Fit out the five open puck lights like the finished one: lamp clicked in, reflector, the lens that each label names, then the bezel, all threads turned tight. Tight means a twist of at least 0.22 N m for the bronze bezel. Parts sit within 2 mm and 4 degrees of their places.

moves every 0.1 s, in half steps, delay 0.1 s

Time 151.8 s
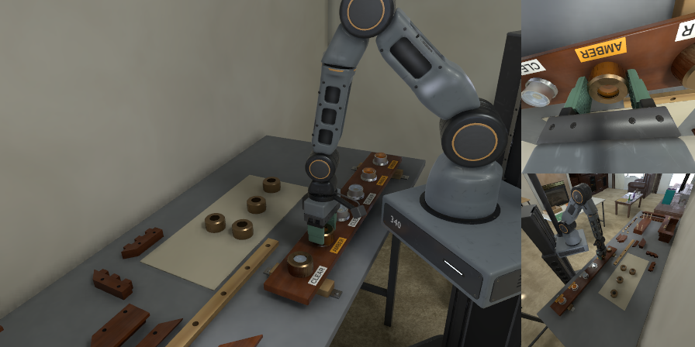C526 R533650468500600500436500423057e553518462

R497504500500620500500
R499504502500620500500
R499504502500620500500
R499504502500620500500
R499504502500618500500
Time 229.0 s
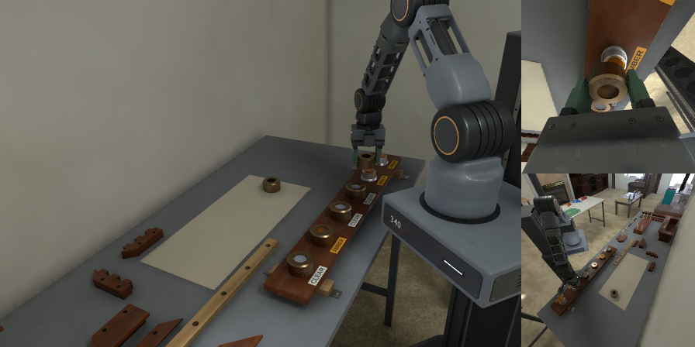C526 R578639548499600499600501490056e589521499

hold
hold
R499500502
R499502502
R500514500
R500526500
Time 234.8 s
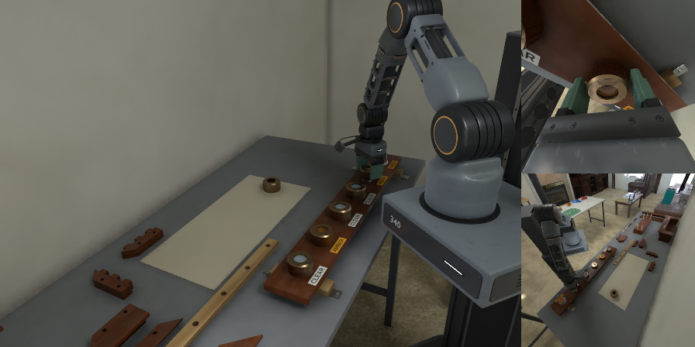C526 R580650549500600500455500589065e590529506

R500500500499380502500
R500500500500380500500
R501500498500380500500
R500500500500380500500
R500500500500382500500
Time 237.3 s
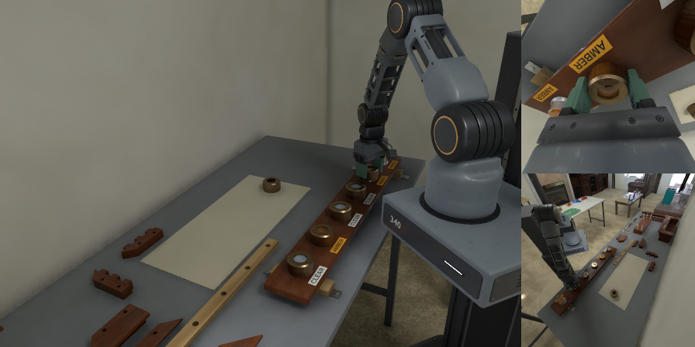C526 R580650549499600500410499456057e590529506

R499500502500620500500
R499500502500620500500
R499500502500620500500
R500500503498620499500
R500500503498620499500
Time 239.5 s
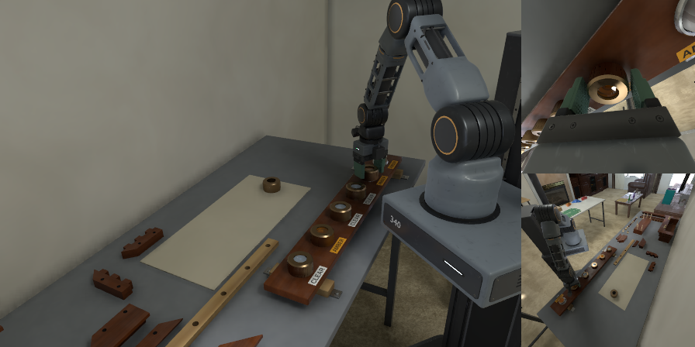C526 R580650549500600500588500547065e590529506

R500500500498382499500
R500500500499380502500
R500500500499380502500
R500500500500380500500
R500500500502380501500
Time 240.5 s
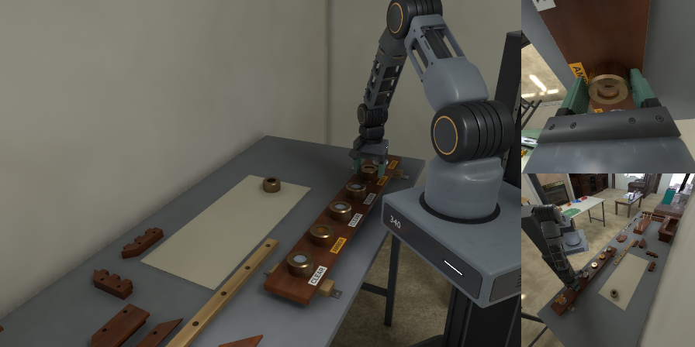C526 R580650549500600500409500541065e590529506

R500500500499380502500
R500500500500382500500
R500500500500382500500
R500500500500380500500
R500500500502380501500
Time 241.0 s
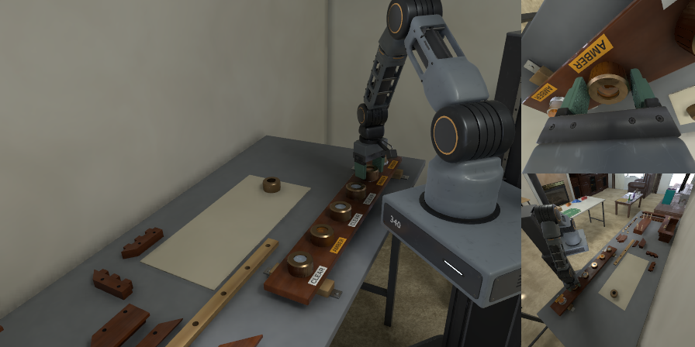C526 R580650549500600499423499437065e590529506

R500500500500380500500
R500500500500380500500
R500500500499380502500
R500500500499380502500
R500500500500388500488
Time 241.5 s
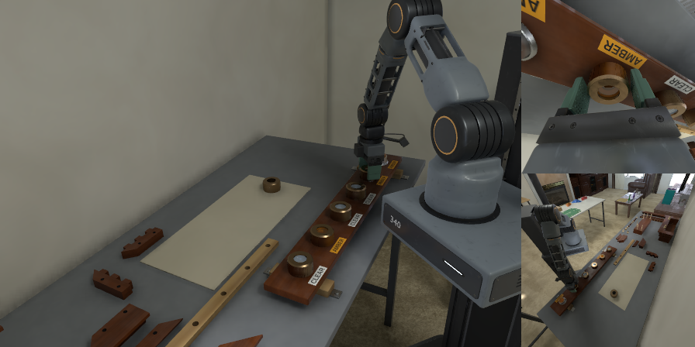C526 R580650549499600499524499403065e590529506

R498500499500426500500
R498498499500476500500
R500498500500542500500
R500500500500594500500
R502500501501616498500
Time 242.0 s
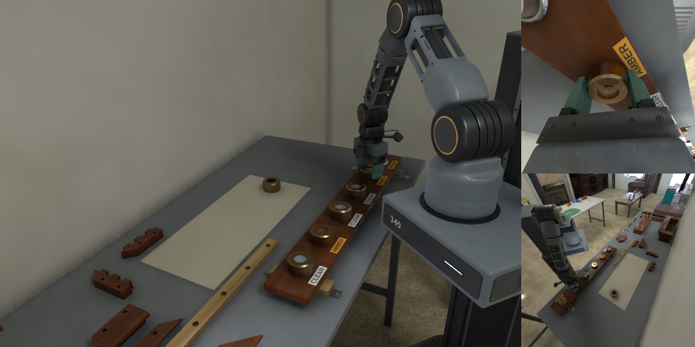C526 R580650549500600499543499410057e590529506

R502500501501620498500
R500500500500620500495
R500500500500620500500
R500500500500620500500
R500500500500620500500
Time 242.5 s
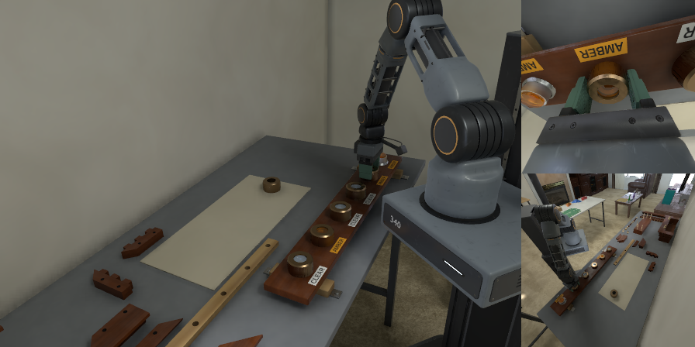C526 R580650549499600499438499422057e590529506

R500500500500620500500
R500500500500620500500
R500500500498618499500
R500500500498618499500
R500500500501620498500
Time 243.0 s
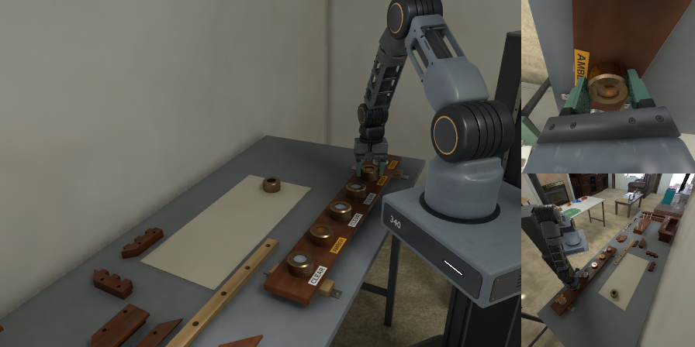C526 R580650549499600499402499521057e590529506

R500500500501620498500
R500500500498620499500
R500500500498620499500
R500500500498620499500
R500500500498620499500
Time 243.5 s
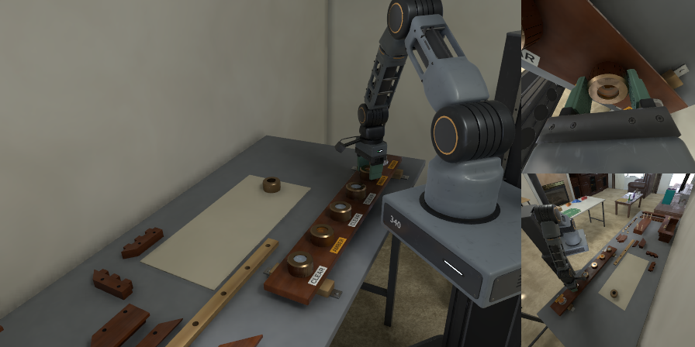C526 R580650549499600500477500597057e590529506

R500500500498620499500
R500500500498620499500
R500500500498620499500
R500500500498612499510
R500500500500574500508
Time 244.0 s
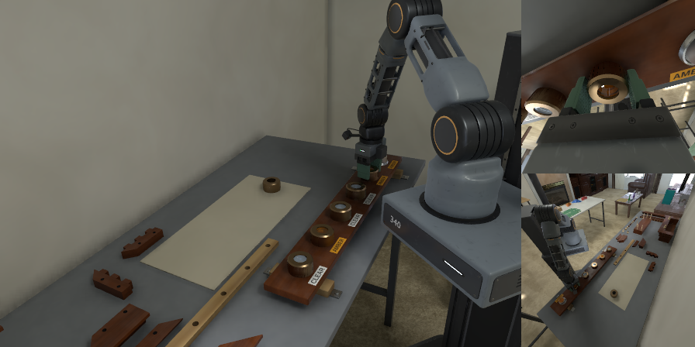C526 R580650549500600500577500564057e590529506

R500500500500532500500
hold
hold
hold
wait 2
R500500500500450500500
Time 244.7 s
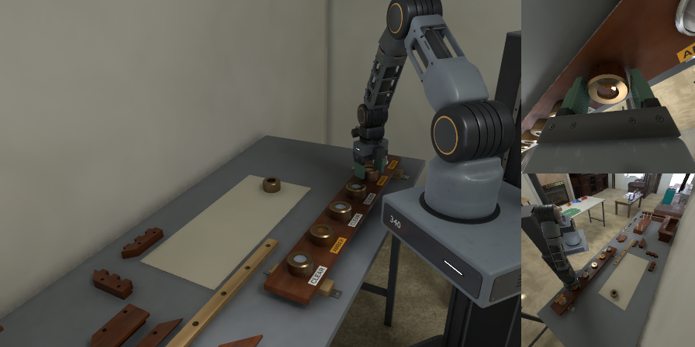C526 R580650549500600500590500544065e590529506

R499500502499400502500
R499500502499382502500
R500500500500382500500
R501500498502380501500
R500500500502380501500
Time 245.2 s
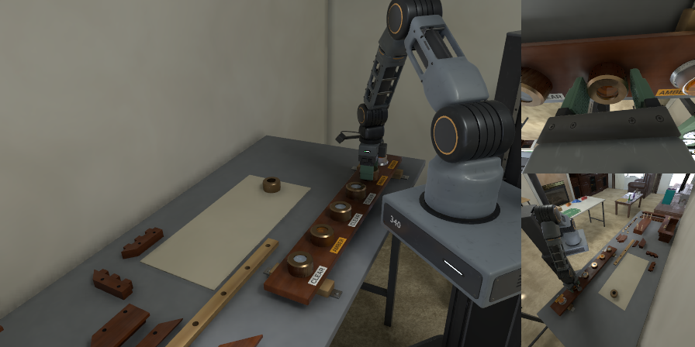C526 R580651549500600499531501595065e590529506

R500500500500380500500
R500500500500380500500
R500500500500380500500
R500500500500380500500
R500500500500380500500
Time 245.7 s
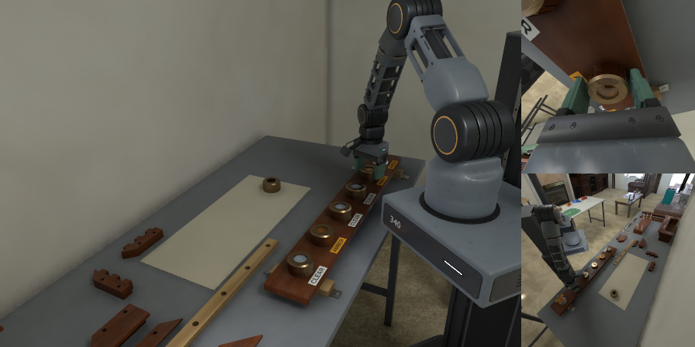C526 R580651549500600500427500569065e590529506

R500500500500380500500
R500500500500380500500
R500500500500380500500
R500500500500380500500
R500500500500382500500
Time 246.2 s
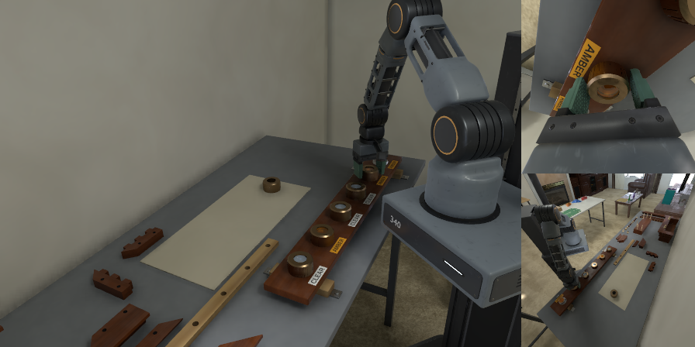C526 R580651549500600500407500464065e590529506

R500500500500380500500
R500500500500380500500
R500500500500380500500
R500500500500388500488
R500500500500426500500
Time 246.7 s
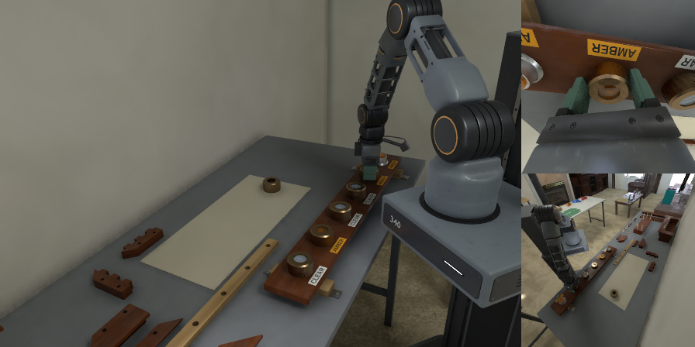C526 R580651549500600500491500400065e590529506

R500500500500476500500
R500500500500536500500
R500500500500584500500
R499498502500604500500
R499498502500608500500
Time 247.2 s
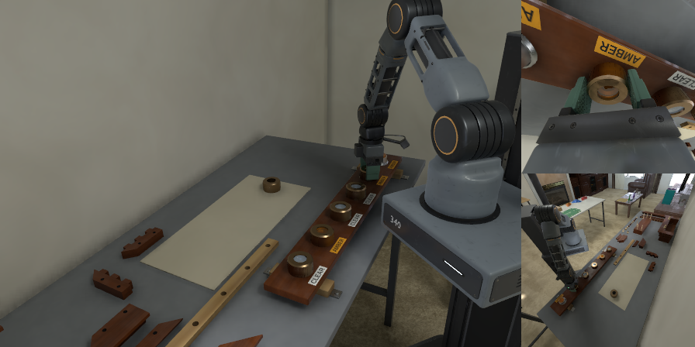C526 R580651549500600499494499400058e590529506

R499498502500608500494
R499498502500608500500
R499498502500608500500
R499498502498608499500
R499500502498608499500
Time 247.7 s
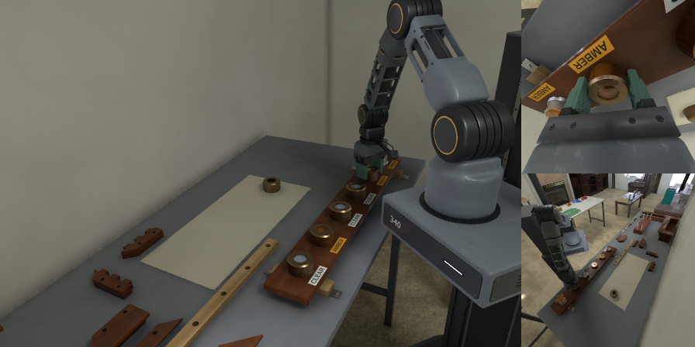C526 R580651549499600500413499451057e590529506

R499500502500608500500
R500500503501608498500
R500500503501608498500
R500500503501608498500
R500500503498606499500
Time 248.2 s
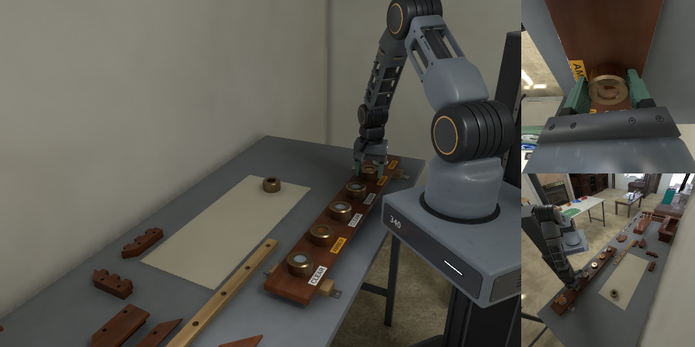C526 R580651549499600500412499548057e590529506

R500500503498606499500
R502500501498608499500
R502500501500608497500
R502500501498604499500
R499498502500586500500
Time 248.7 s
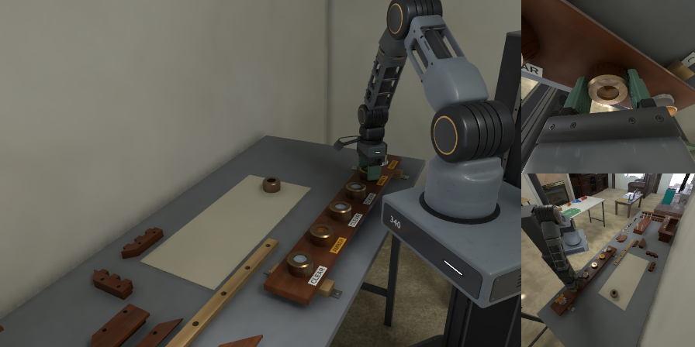C526 R580651549499600500492500600058e590529506

R499500502498564499500
R500500500498544499500
R499500502500526500500
hold
hold
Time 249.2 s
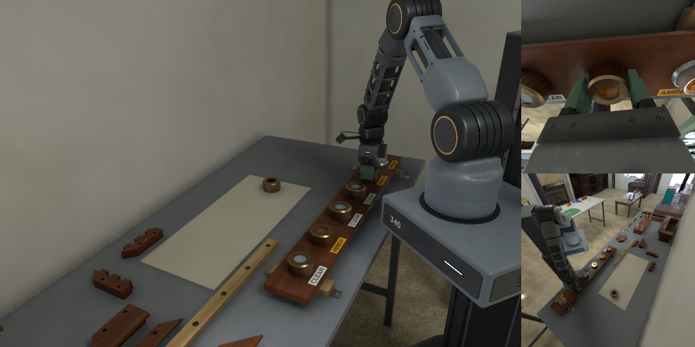C526 R580651549500600500543500590057e590529506

R502500501500512500500
R502500501500522500500
R500500500500522500500
R499500502500518500500
hold
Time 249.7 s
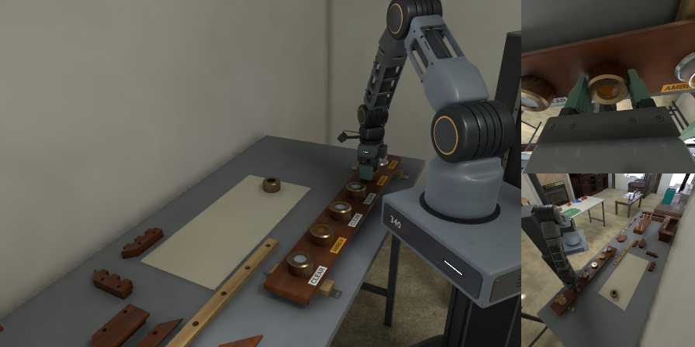C526 R580651549500600500552500585057e590529506

hold
hold
R500500500500504500513
hold
hold
hold
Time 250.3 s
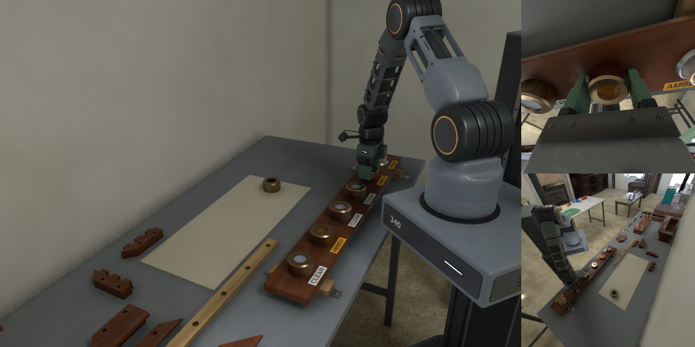C526 R580651549500600500555500583064e590529506

hold
hold
R500486500
R497460500
R475450503500484500500
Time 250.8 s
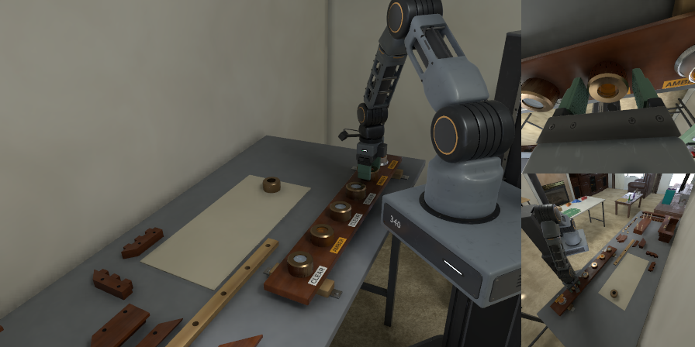C526 R580649549500600500556500583070e590529506

R435462506499454502500
R407480510500428500500
R400490509500410500500
R400496509500400500500
R402500510499398502500
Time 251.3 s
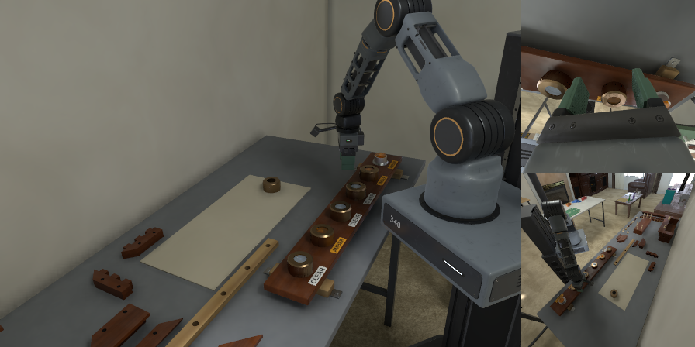C526 R560641551500600500501500600070e582526501

R400502509499398502500
R400500509500398500500
R400500509502396501500
R402500510500396503500
R403502509499398502500
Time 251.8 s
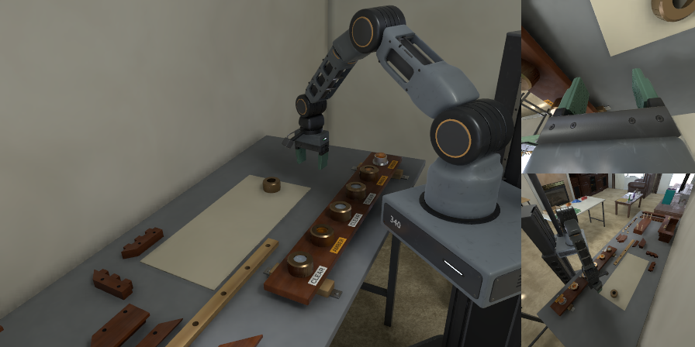C526 R533641554500600499418500557070e568534501

R401504508500398500500
R403510509500404500500
R407518510500414503500
R424526507500436503500
R452532504500466500500
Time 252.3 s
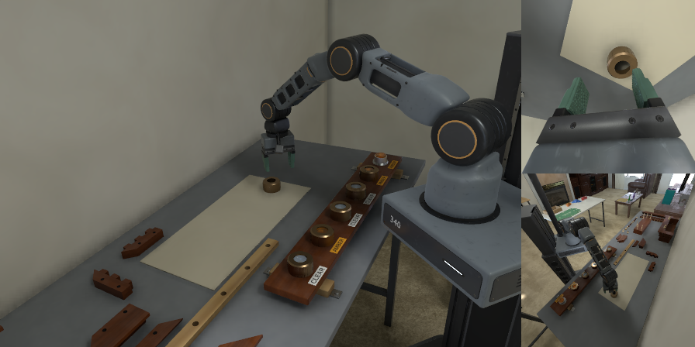C526 R507644556500600499403499474070e555549501

R478528503
R493514502
hold
hold
hold
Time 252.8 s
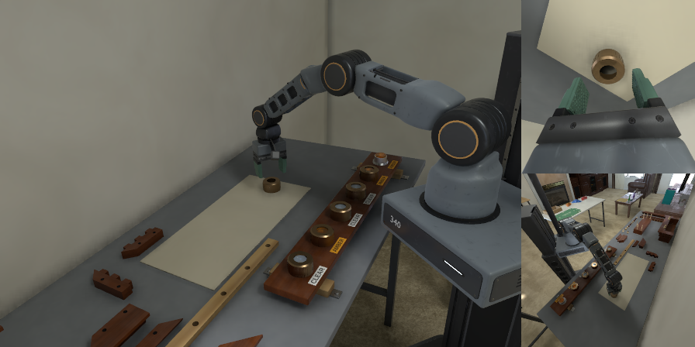C526 R502648556500600499406500466070e552558502

R500518500
R501536498502500501500
R501544498
R500538500
R500528500
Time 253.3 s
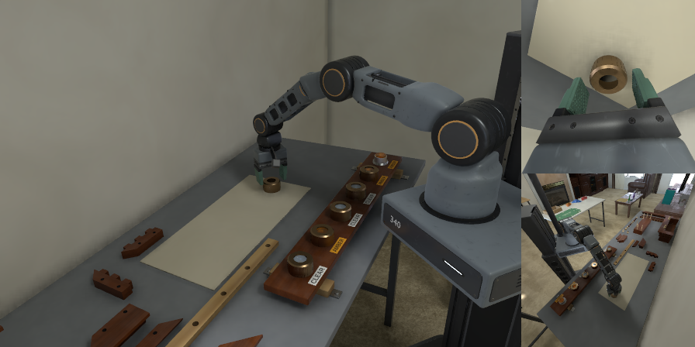C526 R502656556500600499406499466070e551561502

R500520500500500500481
R500510500
R500506500
hold
hold
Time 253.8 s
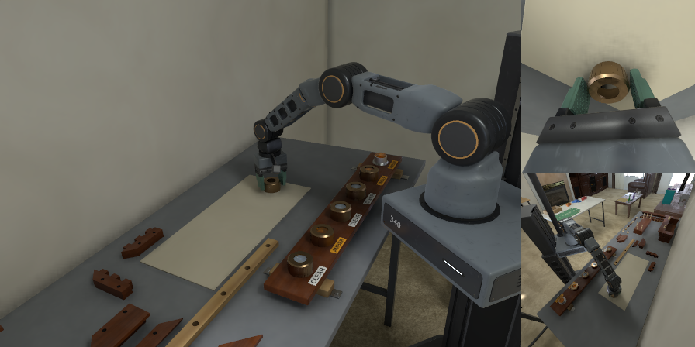C526 R502660556500600500406499466060e551565503

hold
hold
R500498500500500500494
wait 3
R500476500500498500500
R504450501500492500500
R520426503500474500500
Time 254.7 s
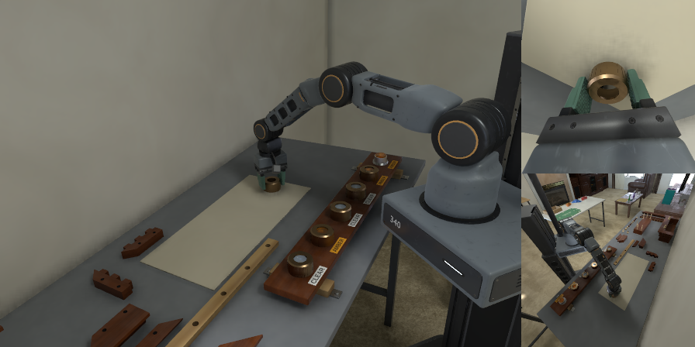C526 R502658556500600500406499465057e551564503

R540416508500452500500
R569426515500428500500
R597448521498412499500
R613472523498406499500
R617488524500406500500
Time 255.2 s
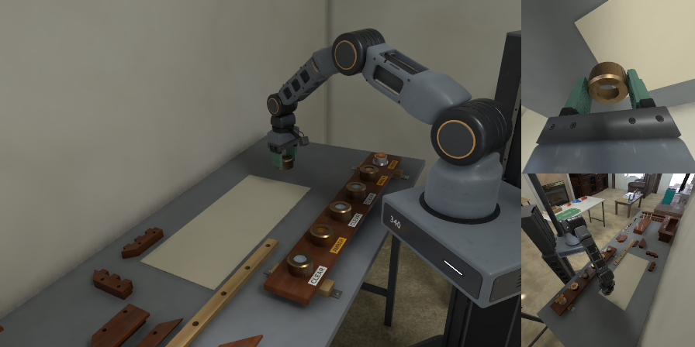C526 R517639559499600500436499423057e560544503

R617498524500406500500
R617500524500404500500
R617500524501404498500
R617500524501404498500
R617500524500404500500
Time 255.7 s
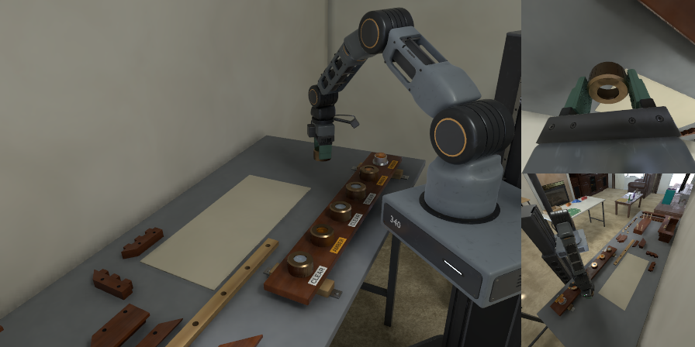C526 R549638566499600500519500402057e576535506

R617500524500404500500
R617498524501404498500
R616500523501408498500
R604502522500426500500
R589504518500448500500
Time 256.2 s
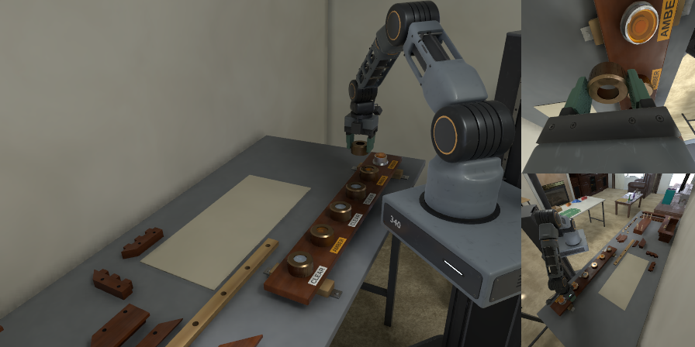C526 R580638573499600500588501452057e592533510

R563508513500472500500
R541510509500490500500
R519508505
R507502500501500498500
hold
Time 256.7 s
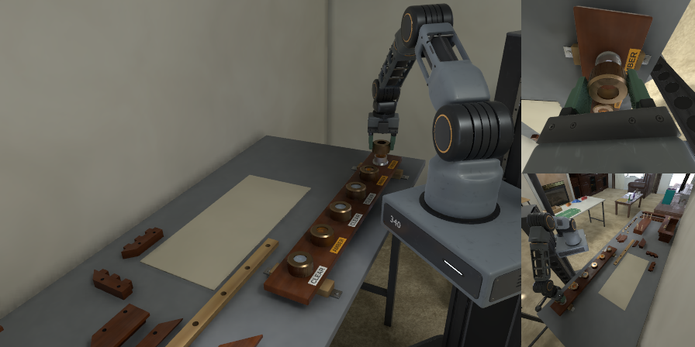C526 R596640576499600499597501475057e600536512

hold
R497514500
R497526500
R499532502
R500528500
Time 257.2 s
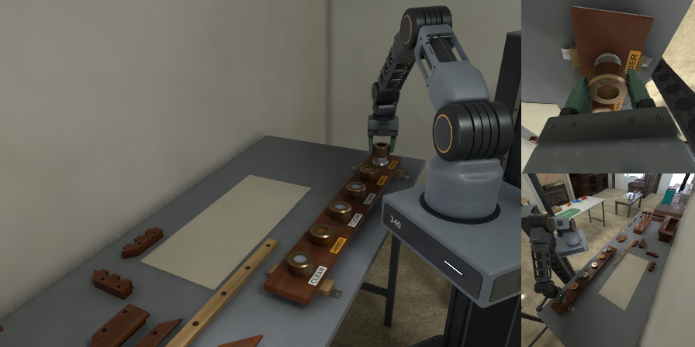C526 R596643576499600500597500475057e599537513

R501524498
R500518500
R500514500
R500508500
R498504499
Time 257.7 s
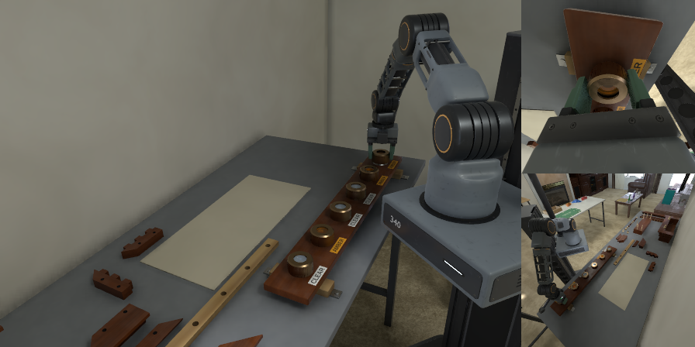C526 R596649576499600500597501475057e599541515

R498504499
hold
hold
R498504499500548500500
R497504500500596500500
R497504500500616500500
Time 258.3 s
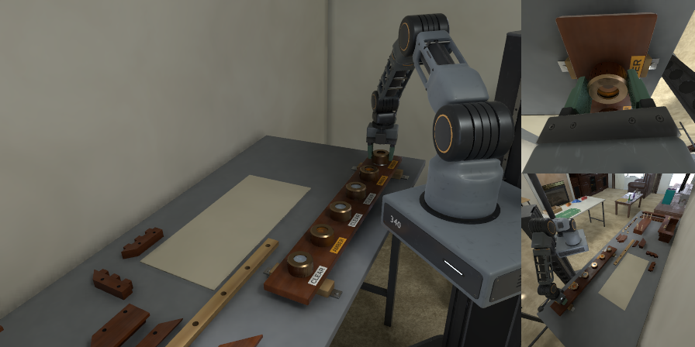C526 R596649576499600500588501453057e599541515

R497504500500618500500
R497504500500620500500
R499504502500620500500
R499504502500618500500
R497504500500618500500
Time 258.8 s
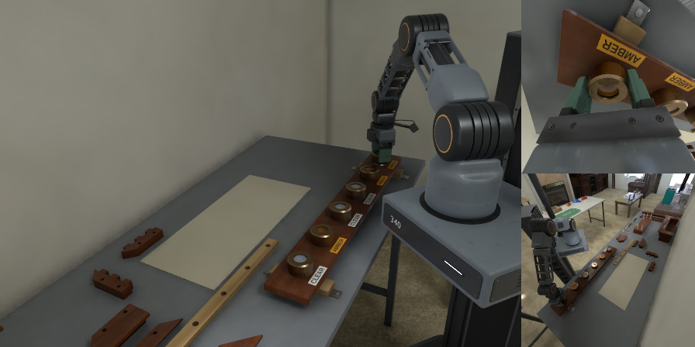C526 R596649576499600500499500400057e599541515

R497504500500618500500
R497504500499620502500
R497504500499620502500
R497504500500618500500
R499504502500618500500
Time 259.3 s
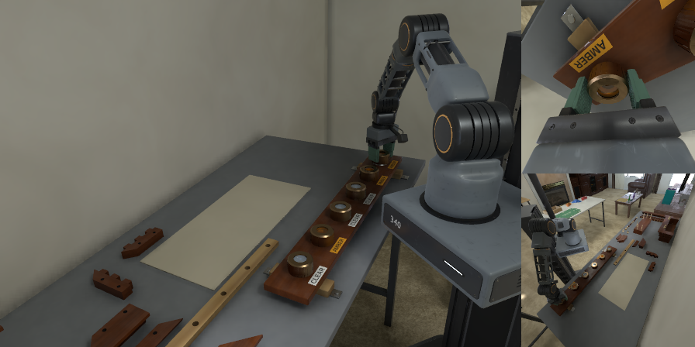C526 R596649576500600500410500455057e599541515

R499504502499620502500
R499504502500620500500
R499504502500618500500
R499504502500618500500
R499504502500618500500
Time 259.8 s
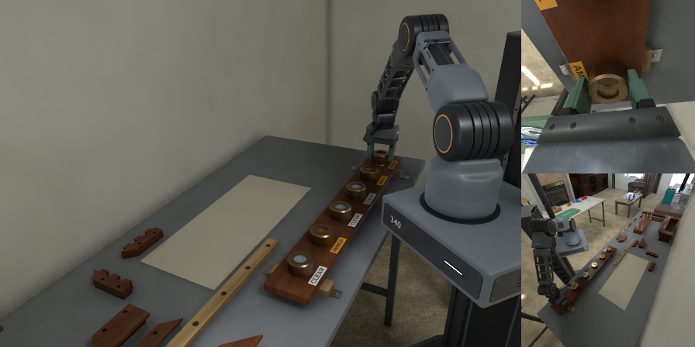C526 R596649576499600500419500559057e599542515

R499504502500620500500
R499504502500620500500
R499504502500618500500
R499504502500618500500
R499504502500620500500
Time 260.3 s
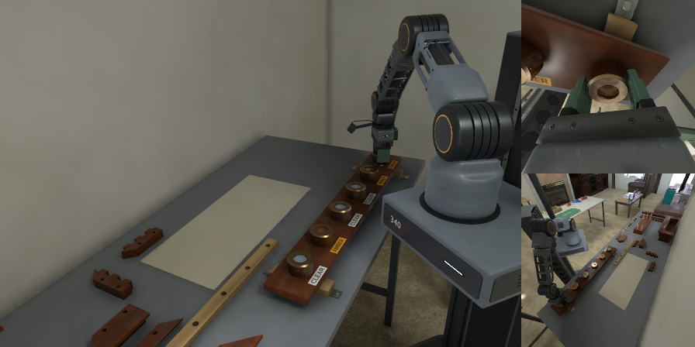C526 R596649576499600500516500599057e599542515

R499504502500620500500
R499504502500618500500
R499504502500610500510
R499504502500574500508
R497504500499532502500
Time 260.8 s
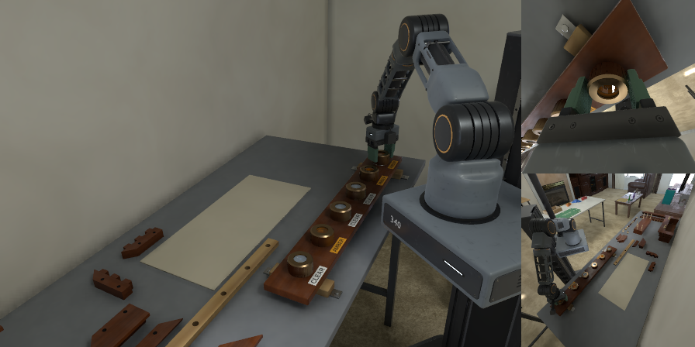C526 R596650576499600500593501537057e599542515

R497504500499510502500
hold
hold
hold
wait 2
R503500500501450498500
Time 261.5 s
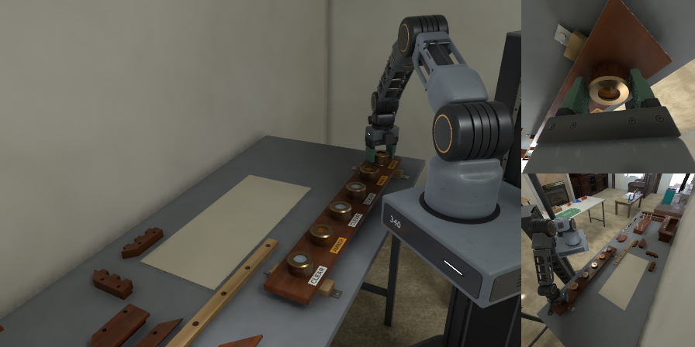C526 R596650576499600500596501529065e599542516

R503500500501400498500
R500500500500382500500
R500498500500380500500
R500500500500380500500
R500500500500380500500
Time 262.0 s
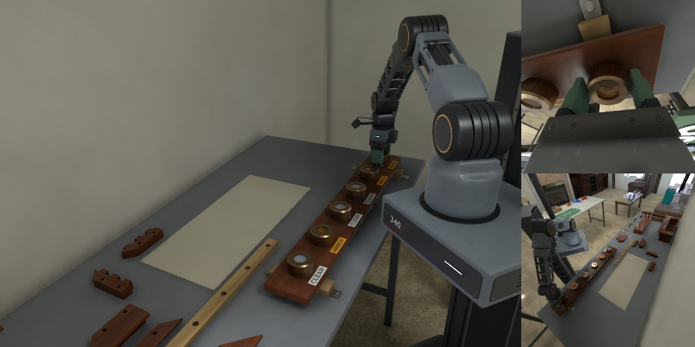C526 R596650576500600500545500589065e599542515

R500500500499380502500
R500500500500380500500
R500500500500380500500
R498500499500380500500
R500500500500380500500
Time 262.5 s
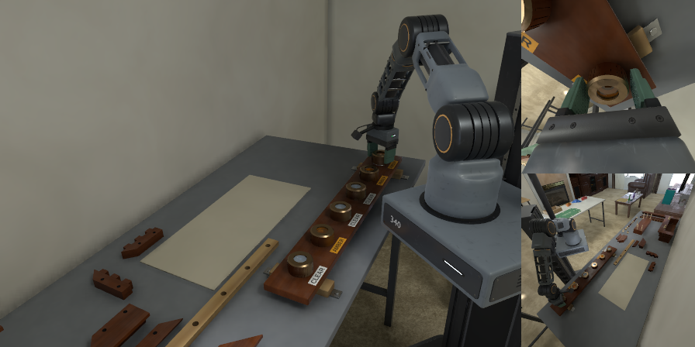C526 R596650576500600500439500579065e599542516

R500500500500380500500
R500500500500380500500
R500500500500382500500
R501500498500382500500
R500500500500380500500
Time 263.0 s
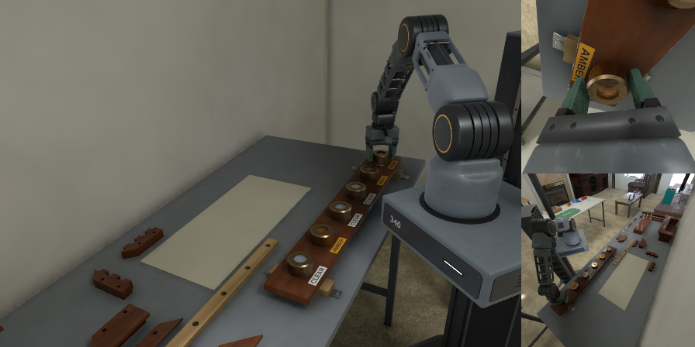C526 R596650576500600500402500480065e599542516

R500500500500380500500
R500500500500380500500
R500500500500380500500
R500500500500380500500
R500500500500380500500
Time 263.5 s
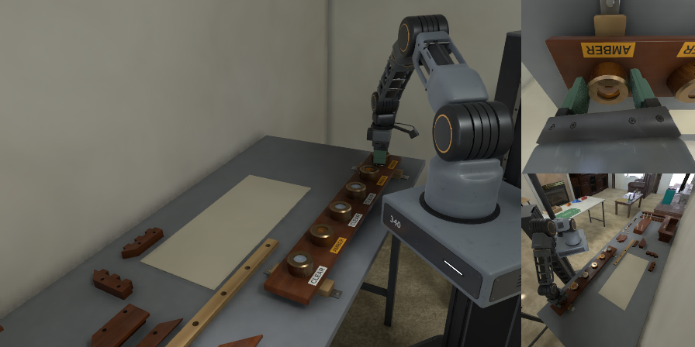C526 R596650576499600500476500403065e599542516

R500500500500388500488
R500500500500428500500
R498500499500478500500
R498498499500542500500
R500498500500592500500
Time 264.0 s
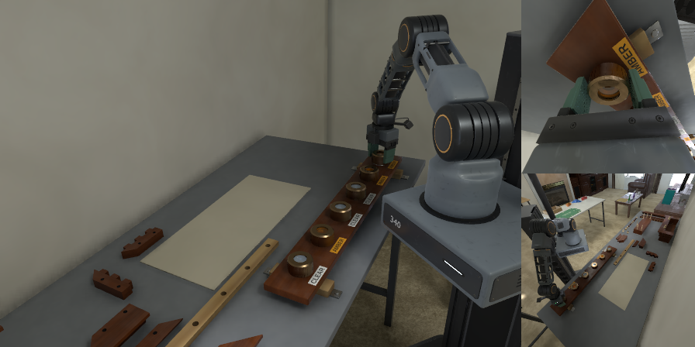C526 R596650576499600500549500413058e599542516

R500498500500616500500
R500498500500620500494
R500498500500620500500
R500498500500620500500
R500498500498620499500
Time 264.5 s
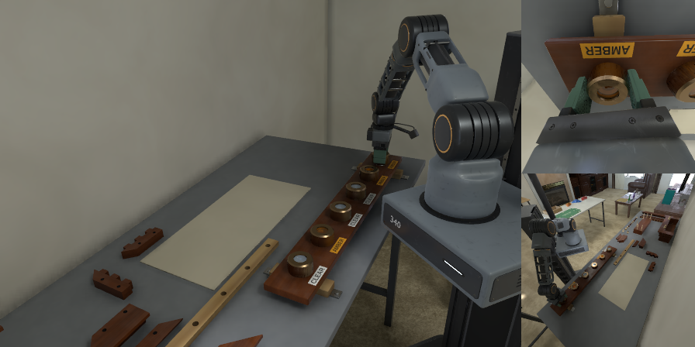C526 R596650576499600500453500412057e599542515

R500498500498620499500
R500498500500620500500
R500498500500620500500
R500498500500620500500
R500498500500620500500
